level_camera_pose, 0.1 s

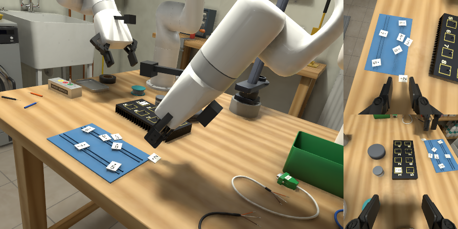R -127 177 762, 45 77 -46, -68 -3 -73, 80. L 15 228 436, -41 88 22, 44 -2 90, 33. Camera 304, 6 40 92, 99 -15 0
R468544440545577454432497427080 L504557359459588522544498590033

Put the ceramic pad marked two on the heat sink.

R457541449545577455432497427080 L503562362456587524547500588033
